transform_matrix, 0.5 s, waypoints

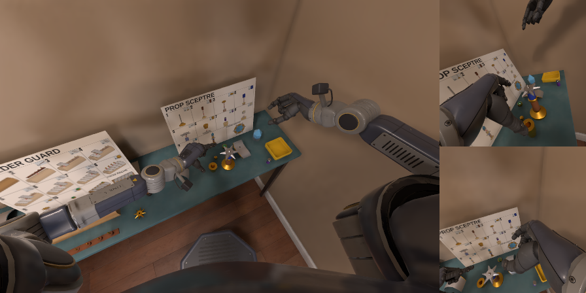R 483 -234 1135, 18 69 -70, 97 -26 -1, 35, tips 15 13 125, 15 81 126, 6 44 74, -10 40 66, -21 39 60. L 442 -6 955, 21 -53 -82, -72 49 -49, 72, tips 15 12 123, 15 -106 124, 6 -44 75, -10 -40 66, -21 -39 60. Base. Camera 102 -9 1572, 53 -7 -85, -12 -99 0
right matrix: 0.186 0.966 0.181 0.483 0.679 -0.260 0.687 -0.234 0.710 -0.005 -0.704 1.135; gripper: 0.035; thumb: 0.015 0.013 0.125; index: 0.015 0.081 0.126; middle: 0.006 0.044 0.074; ring: -0.010 0.040 0.066; little: -0.021 0.039 0.060
left matrix: -0.665 -0.718 0.207 0.442 -0.693 0.490 -0.529 -0.006 0.278 -0.495 -0.823 0.955; gripper: 0.072; thumb: 0.015 0.012 0.123; index: 0.015 -0.106 0.124; middle: 0.006 -0.044 0.075; ring: -0.010 -0.040 0.066; little: -0.021 -0.039 0.060
base: 0.000 0.000 0.000

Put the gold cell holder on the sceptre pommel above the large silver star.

right matrix: 0.186 0.966 0.181 0.483 0.679 -0.260 0.687 -0.233 0.711 -0.005 -0.704 1.135; index: 0.015 0.082 0.126; middle: 0.006 0.044 0.075; little: -0.021 0.040 0.059
left matrix: 0.023 -0.980 0.199 0.447 -0.784 -0.141 -0.605 0.022 0.621 -0.143 -0.771 0.901; middle: 0.006 -0.044 0.074; ring: -0.010 -0.041 0.066; little: -0.021 -0.039 0.061
